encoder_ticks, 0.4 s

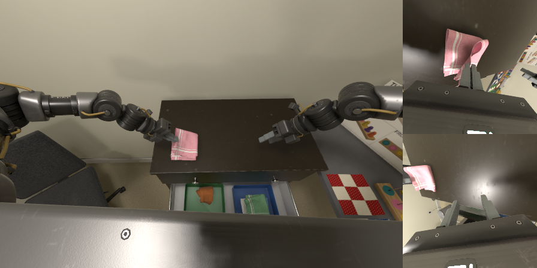R joints 95 57 -119 118 -39 3 -45, 451 -250 512, 7 49 -87, 23 -85 -46, 51. L joints 77 45 -106 111 -34 -3 -25, 466 136 465, 8 -60 -79, 10 -79 61, 2. Torso joints 931. Base. Camera 120 3 1050, 54 2 -84, 4 -100 0
3128,2691,690,3386,1605,2086,1532,51,2921,2555,844,3311,1660,2009,1764,2,931,0,0,2048

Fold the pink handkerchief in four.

3128,2692,690,3385,1605,2087,1532,51,2874,2573,835,3271,1699,2024,1696,1,931,0,0,2048
